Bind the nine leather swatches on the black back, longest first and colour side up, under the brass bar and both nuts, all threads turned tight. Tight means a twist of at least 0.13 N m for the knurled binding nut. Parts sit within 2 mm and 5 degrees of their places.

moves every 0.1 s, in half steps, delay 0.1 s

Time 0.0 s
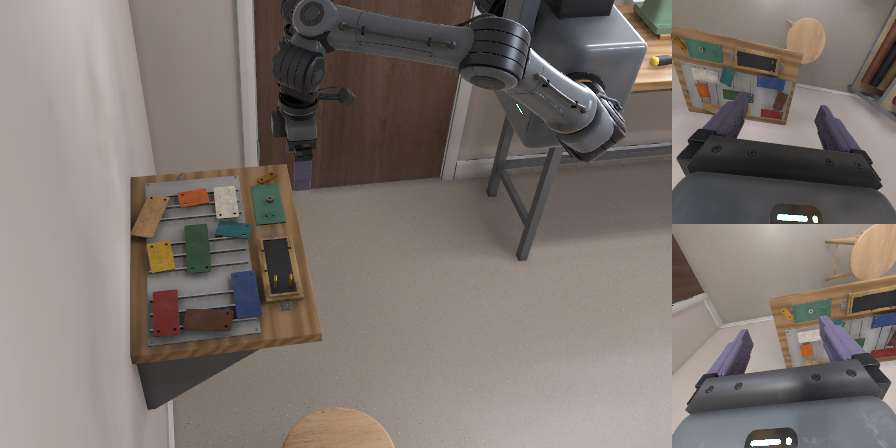C545 R488765621500600500519500402094e532677679 L492732514500600500519500402094e567661506

hold
B501501503
B503502511
B506504523
B510506534
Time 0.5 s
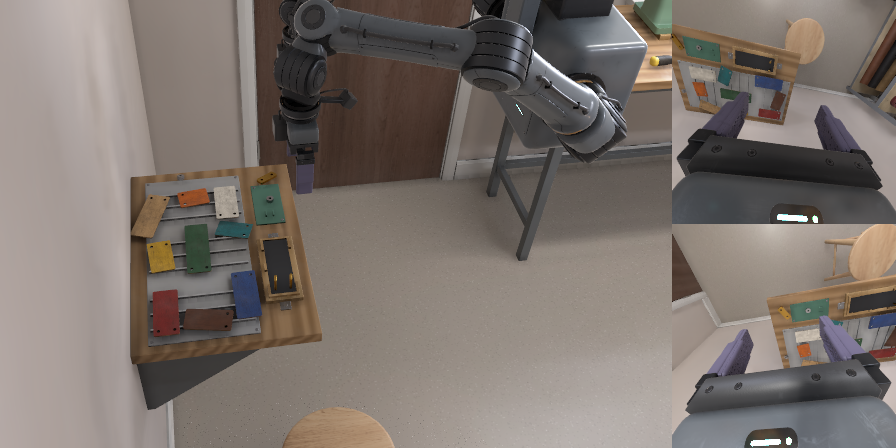C545 R486765616500600500522500402094e528677674 L493732508500600500522500402094e569661503

B513508544
B515510553
B517512561
B519513568
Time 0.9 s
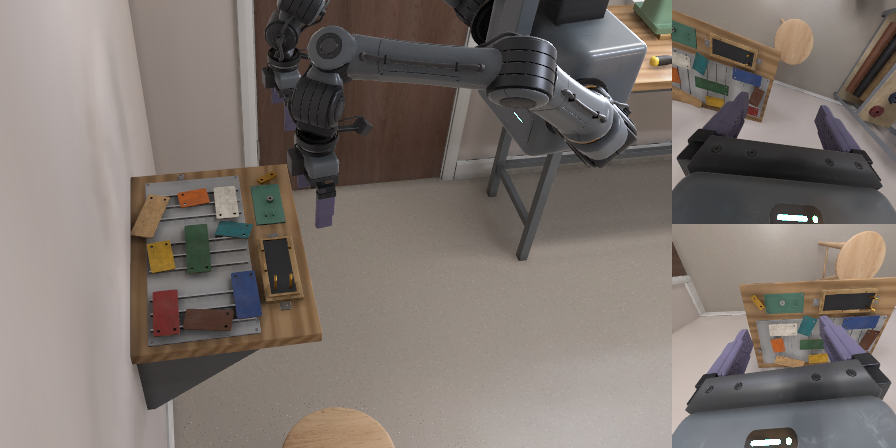C545 R480765588500600500537500407094e512677652 L503732483500600500537500407094e579661489

B520514573
B521515576
B522515577
B521515577
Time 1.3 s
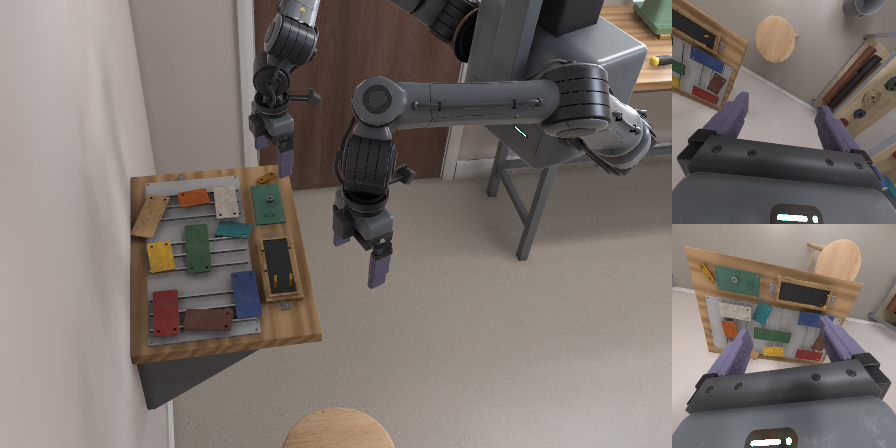C545 R478765546500600500557500418094e494677616 L525732450500600500557500418094e597661473

B520514575
B520513571
B519513566
B516512559
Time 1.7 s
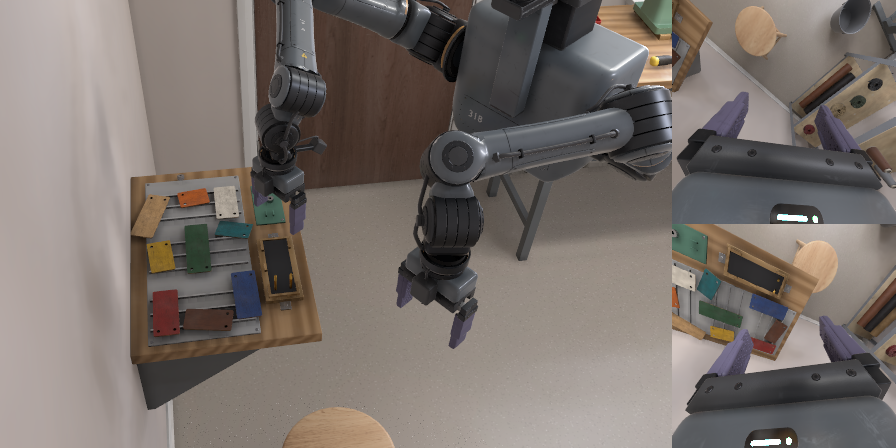C545 R484765507500600500574500433094e485677579 L552732423500600500574500433094e617661462

B514510551
B512507542
B509505532
B506504520
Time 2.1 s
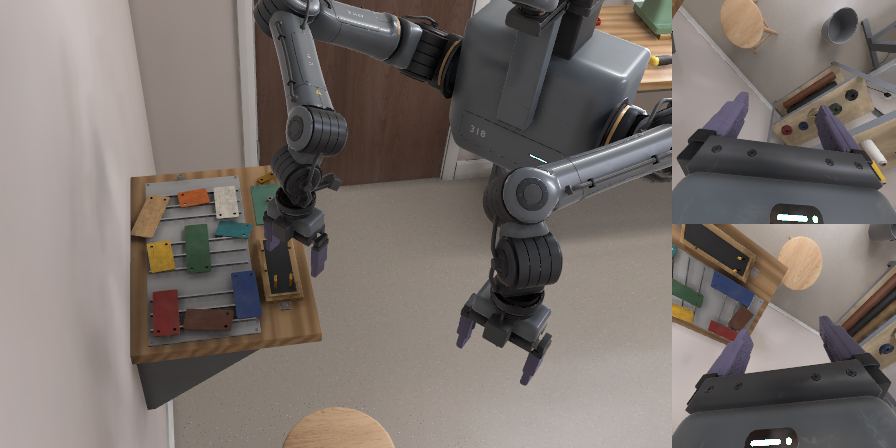C545 R493765484500600500582500443094e484677556 L571732410500600500582500443094e631661458

B502502509
hold
hold
hold
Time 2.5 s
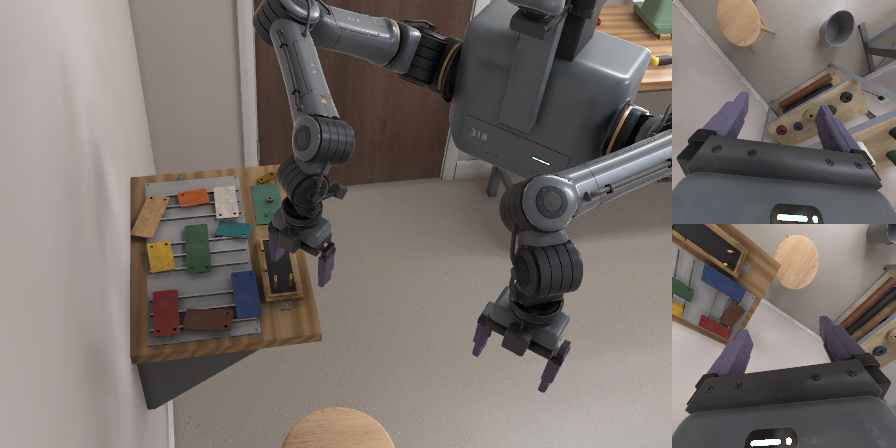C545 R494765482500600500583500444094e484677554 L573732410500600500583500444094e632661458

hold
hold
R489510513500498500470
R475520527500494500500
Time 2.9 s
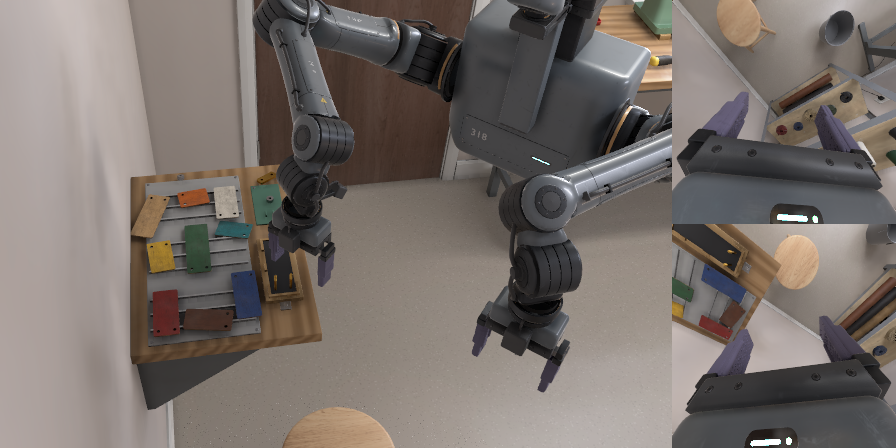C545 R494765483500600500584500445094e484678555 L573732409500600500583500445094e632661458

R458534545500490500500
R446544558500486500500
R439552567500480500500e470522559
R435554571500476500500e472522563
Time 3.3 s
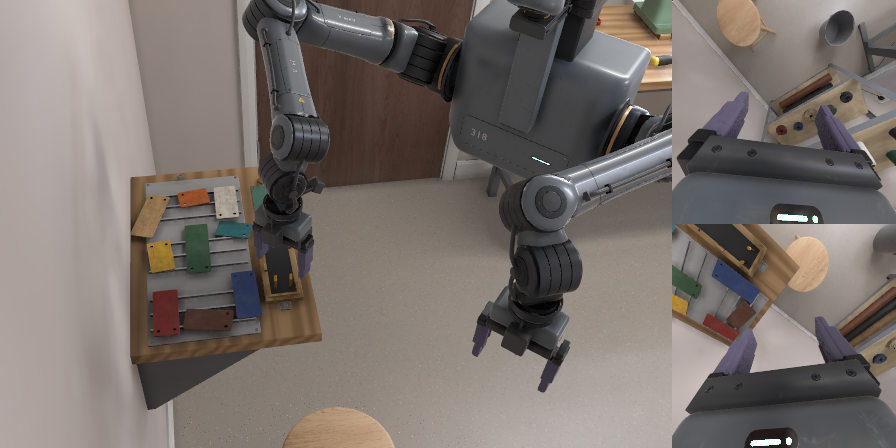C545 R482775495500600500589500455068e477682565 L573732409500600500583500444094e632662457

R435554571500474500500
R435554571500472500500e471546565
R435554571500472500500e475550565
R433556571500470502500e479554565
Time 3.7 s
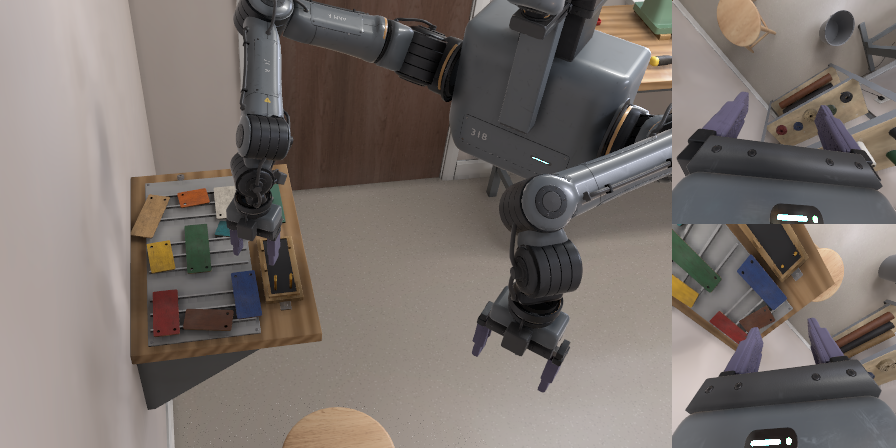C545 R466788513500600500597500477064e471691580 L573732409500600500583500445094e632661457

R433556571500470502500e484550562
R435556571500470500500e490548555
R435556569500472500500e493546551
R437558569500472500500e495550551
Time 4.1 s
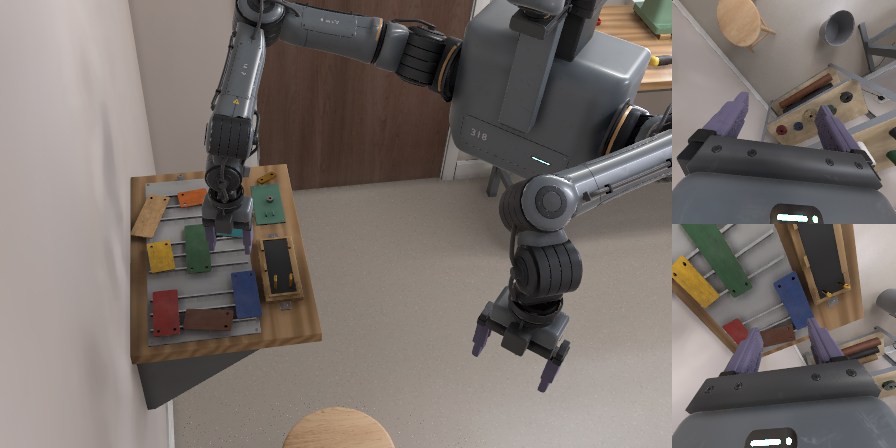C545 R453799526501600500600499496064e468702593 L573732409500600500583500445094e632662457

R437562567500474502500e498550542
R439564567500476502500e500544536
R444564562500480500500e501544528
R449562554500484500500
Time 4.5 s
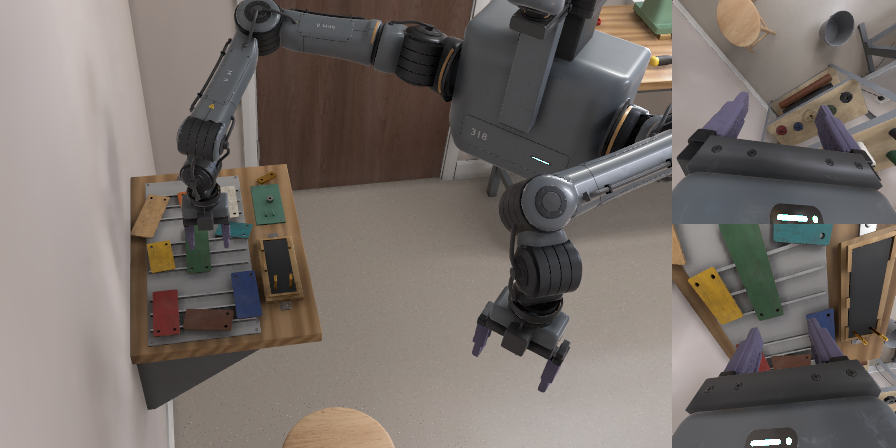C545 R438815542501600500599499516064e468712600 L573732409500600500583500444094e633661457

R466550538
R480530520500496502500e500520504
R489516509
R496508504
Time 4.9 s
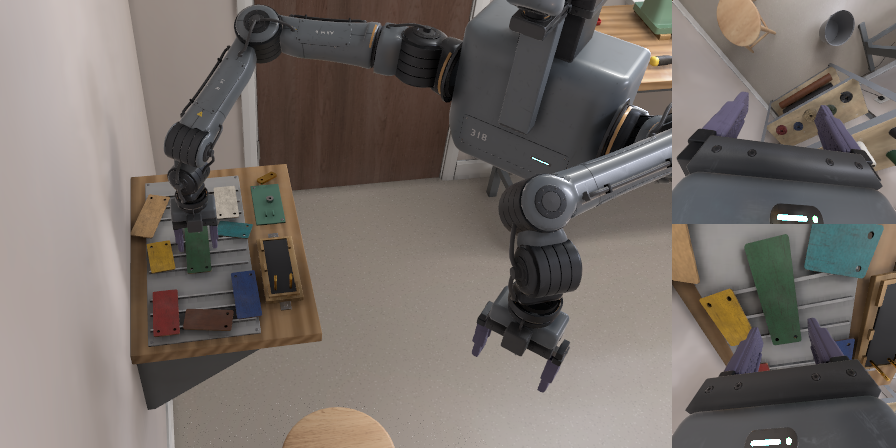C545 R434821547500600501598500519064e468717602 L573732409500600500583500444094e632662458

hold
hold
hold
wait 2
R500514500
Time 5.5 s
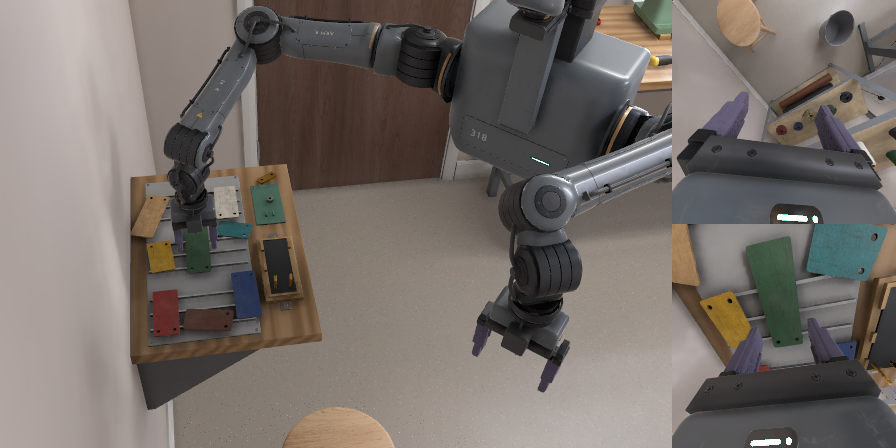C545 R434821547500600500598500519064e468717601 L573732409500600500583500444094e632662458

R498528500
R500534502
R500532500
R500526500
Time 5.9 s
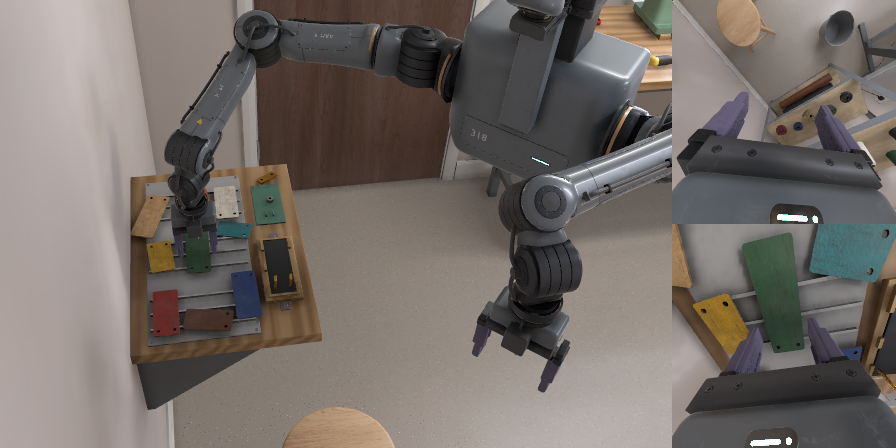C545 R434827547500600501598500519064e468719599 L573732409500600500583500445094e632662458

R500516500
R500508500
hold
hold
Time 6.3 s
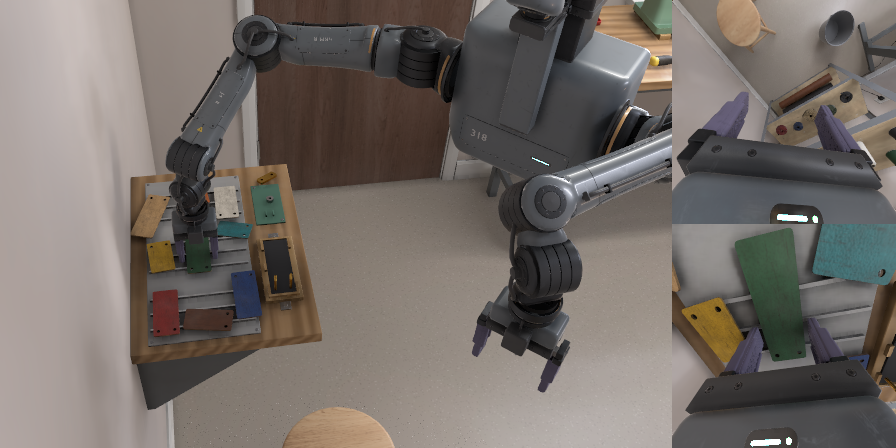C545 R434830547500600501598500519064e468720598 L573732409500600500583500444094e632662458

R500500500500500500486
hold
hold
hold
hold
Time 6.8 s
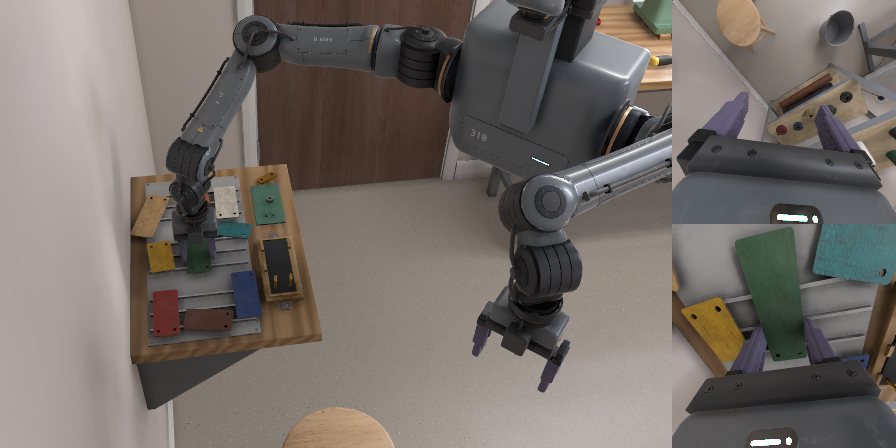C545 R434830547500600501598500519053e468720598 L573732409500600500583500445094e632662458

hold
R500500500500500500496
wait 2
R500484500
R504466500
R525452493
R555448486
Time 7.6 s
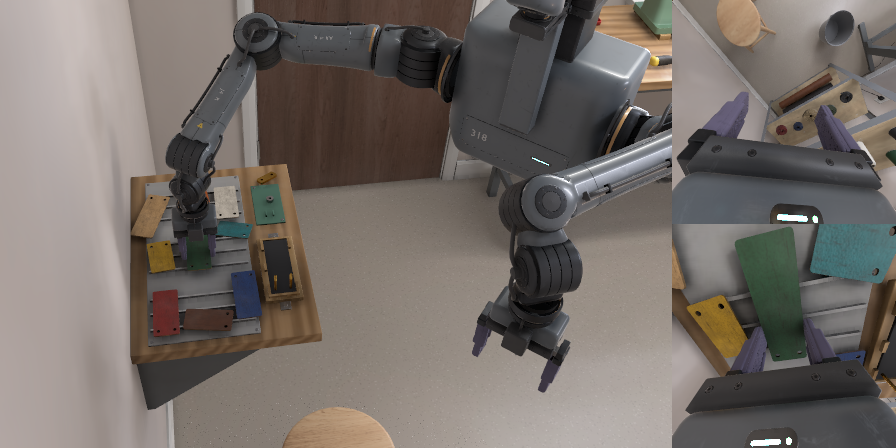C545 R437824546500600500598500519053e468718602 L573732409500600500583500444094e632662458

R584460479
R604474475e506490517
R614486474e500492504
R616492474e499496494
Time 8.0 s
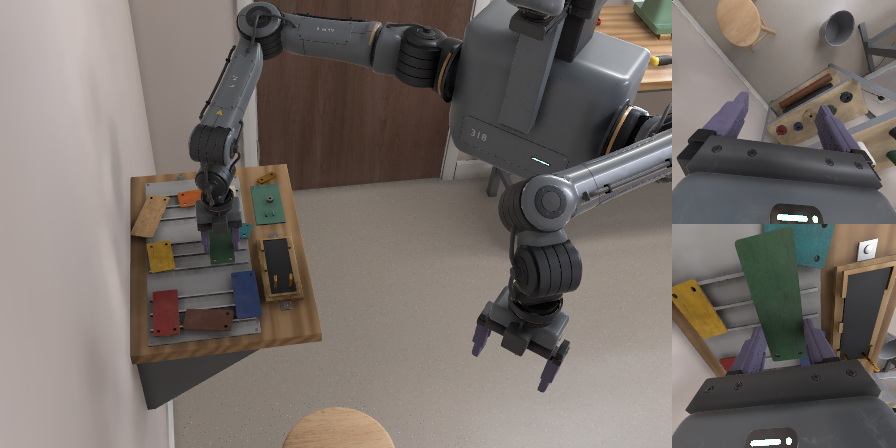C545 R455817542499600500598501519053e469716606 L573732409500600500583500445094e632661457

R610494474e496498482
R600494475500500500500
R573496482
R545498489
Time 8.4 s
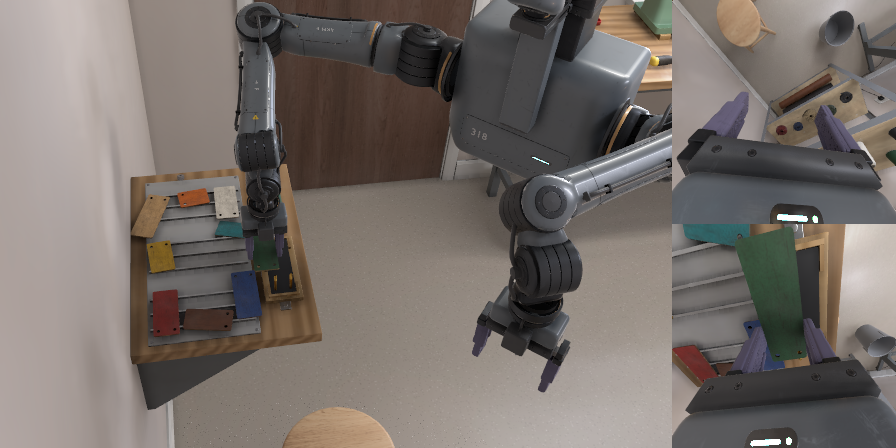C545 R478816537499600500598501519053e468716601 L573732409500600500583500445094e632661457

R522498496
R510498497
hold
hold
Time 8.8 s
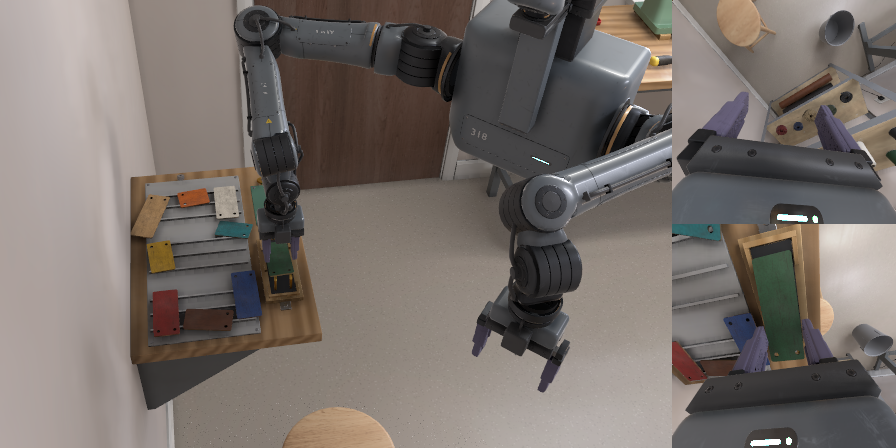C545 R482816536499600500598501519049e468716600 L573732409500600500583500445094e632661457

hold
hold
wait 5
R500502500490500497515
R500502500477500496500
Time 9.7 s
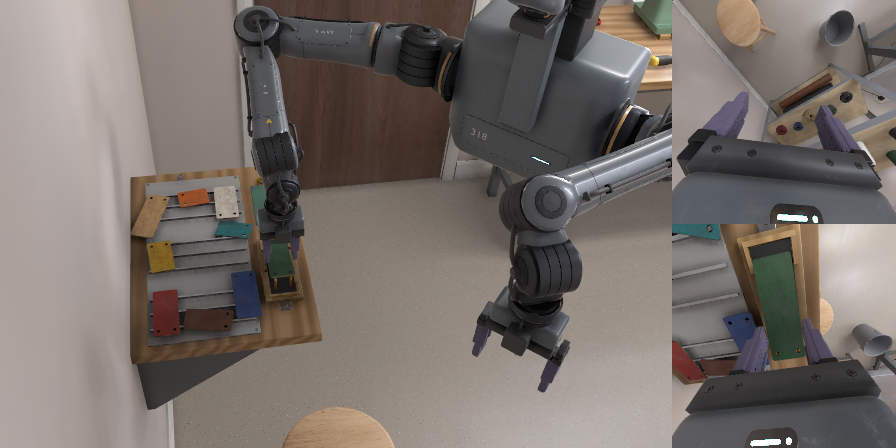C545 R482816535500600499598501519049e468716602 L573732409500600500583500445094e632661457

R500504502469500493500
R500502498465500494500
R498500498469500495500
R498500500477500496500
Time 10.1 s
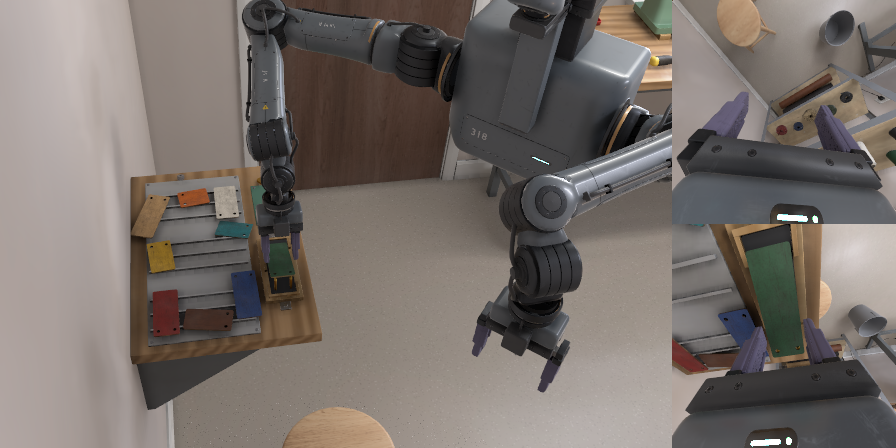C545 R482816535504597475598500519064e474719620 L573732409500600500583500445094e632661457

R498500498486500497500
hold
R500502500498500498500
hold
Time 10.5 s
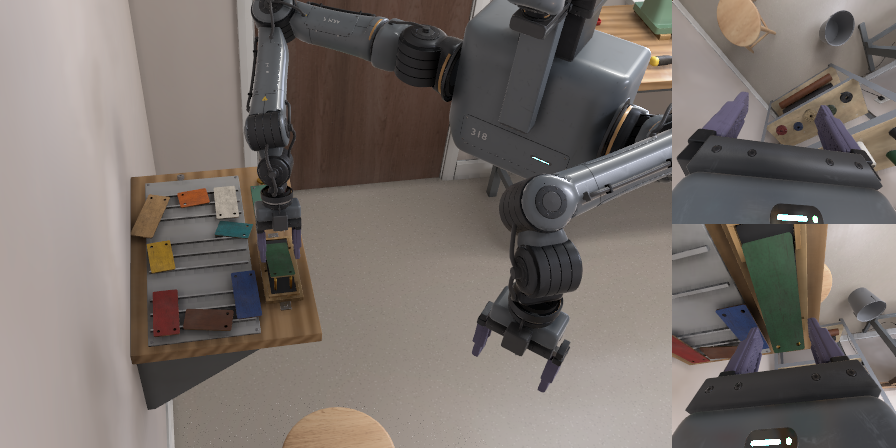C545 R482816535506595468598500519064e476719625 L573732409500600500583500445094e632661457

hold
hold
hold
R502512496
R501524494
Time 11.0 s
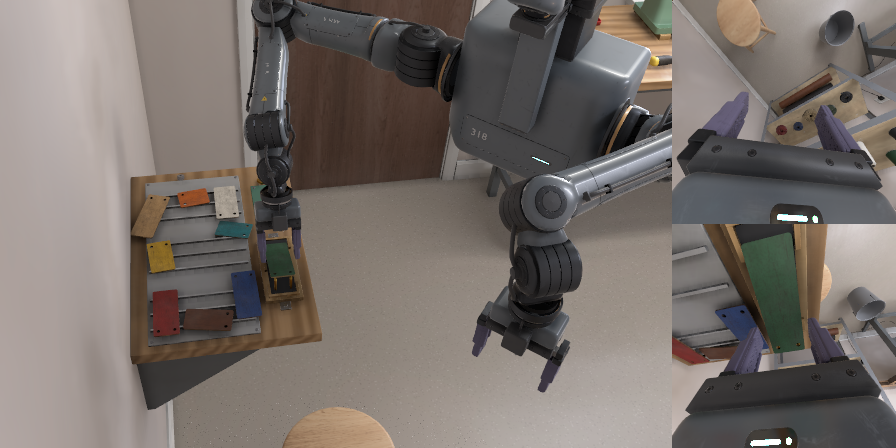C545 R482817535506595468598500519064e475719624 L573732409500600500583500445094e632661457

R501522492498498500500
R501516494
R500508498500500500500
hold
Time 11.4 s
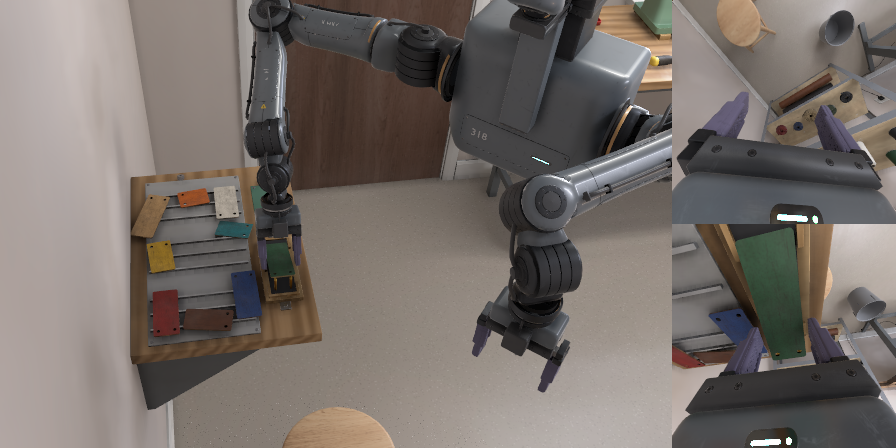C545 R482821534506594468598500519064e474720622 L573732409500600500583500445094e632661457

hold
R500500500500500500486
hold
hold
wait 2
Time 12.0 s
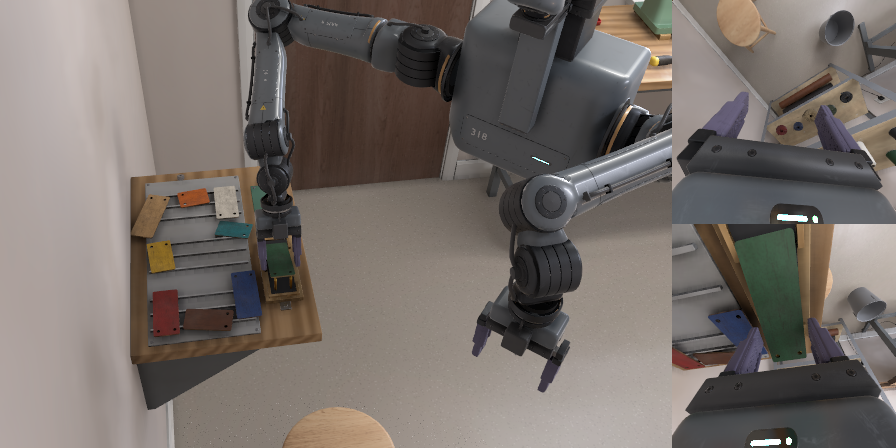C545 R482821534506594468598500519056e474720622 L573732409500600500583500445094e632661457

hold
hold
R500500500500500500496
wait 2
R500488500502500500500
R500478500506500501500
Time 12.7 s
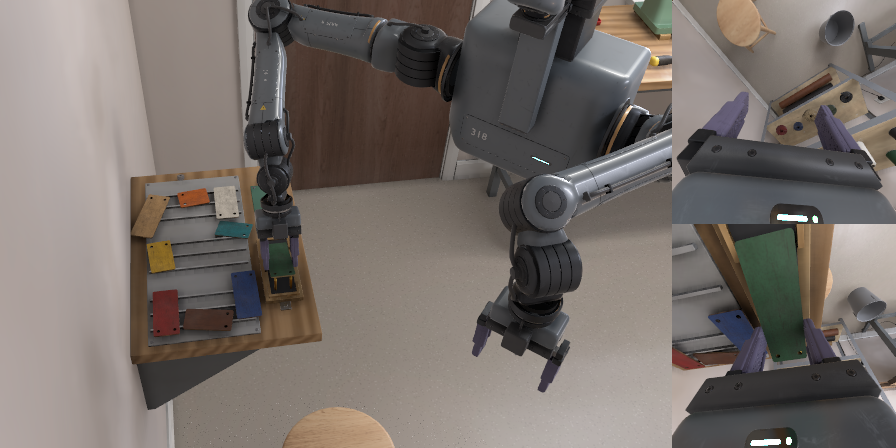C545 R482820534507595468598500519053e474720622 L573732409500600500583500445094e632661457

R500480504527500505500
R501486510543500508500
R499486506541500510500
R499490506531502507500e479484418
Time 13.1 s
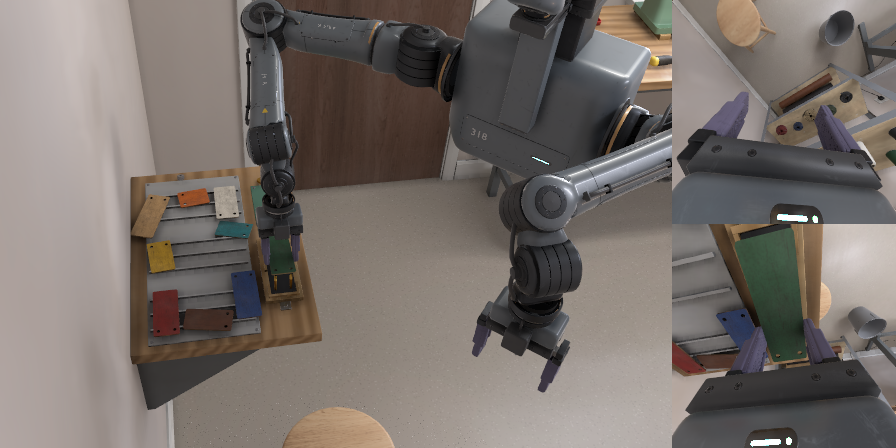C545 R482816535502600491598500519053e469718607 L573732409500600500583500445094e632661457

R498494504519502504500
R498498502508500501500
hold
hold
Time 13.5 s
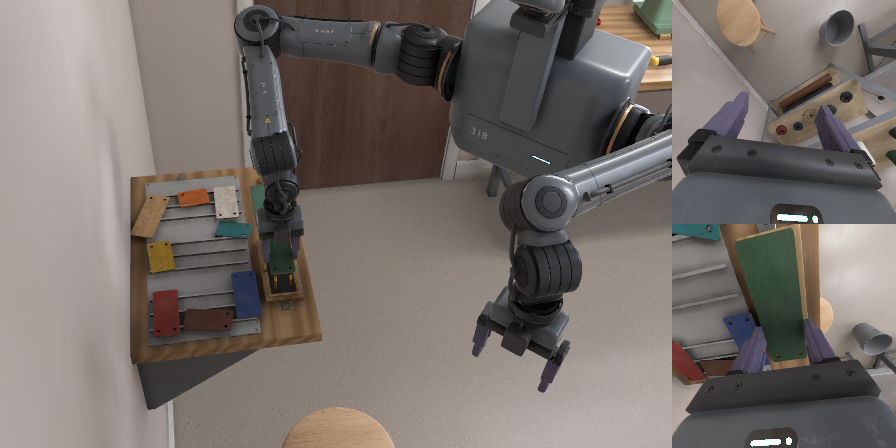C545 R482816536500600500598500518053e468716601 L573732409500600500583500444094e633661457

hold
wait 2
R488500483
R474498462
R460496440
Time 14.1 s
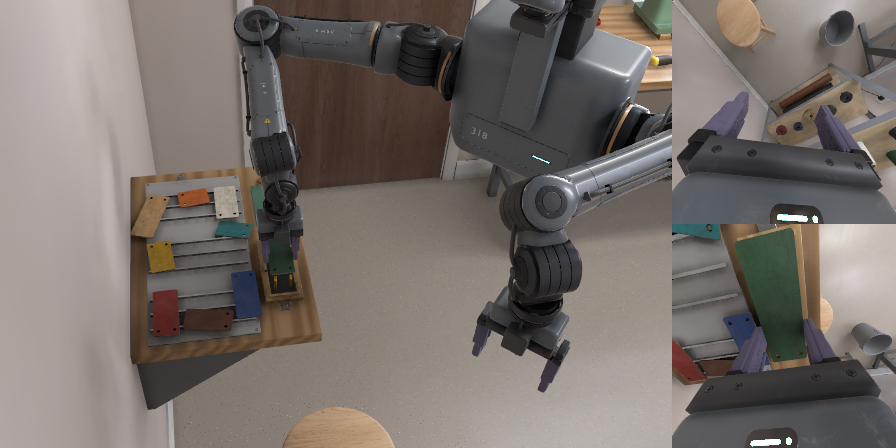C545 R480816533500600500598500519053e468716597 L573732409500600500583500445094e633661457

R452496429
R460498440e498492442 Le500500502
R472498461
R484498480
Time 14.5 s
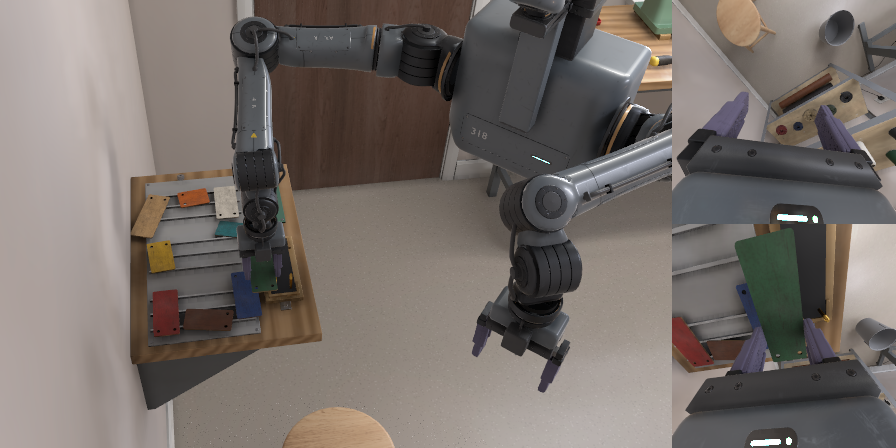C545 R472815520500600500598500519053e467715585 L573732409500600500583500445094e633661457

hold
R500500498
hold
hold
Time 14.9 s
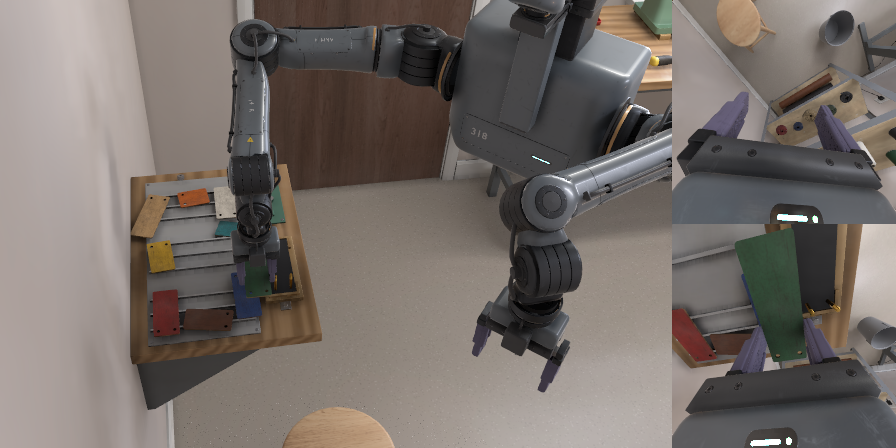C545 R470815518500600500598500519053e467715584 L573732409500600500583500445094e633661457

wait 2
R509500513
R521500526
R530502537
R532502539
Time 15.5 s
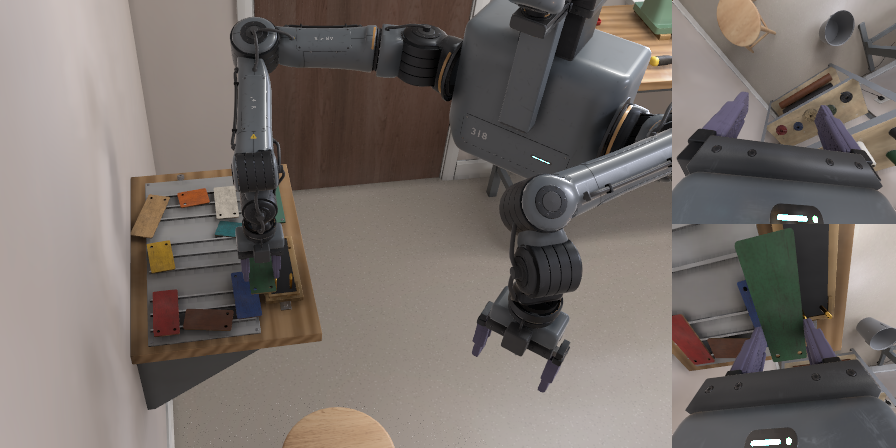C545 R474815523500600500598500519053e467715589 L573732409500600500583500445094e633661457

R532502541
R530502539
R526502536
R521502526
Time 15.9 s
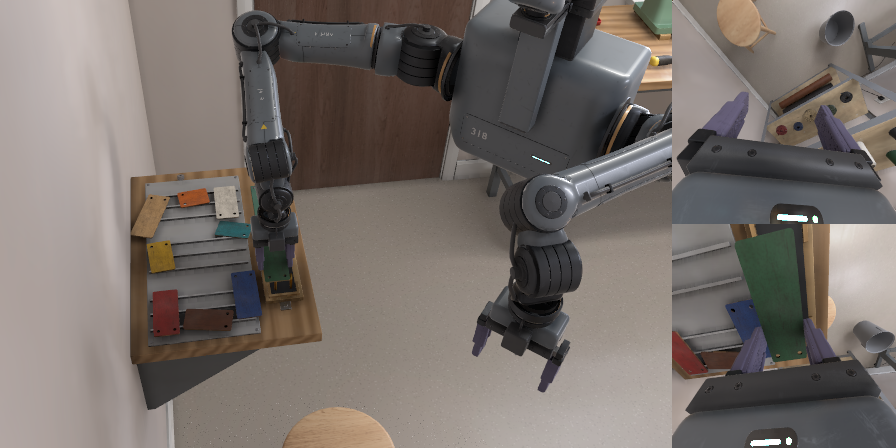C545 R481816532500600500598500519053e468716597 L573732409500600500583500445094e633661457

R514508515
R505512506
R500512502
R500512500
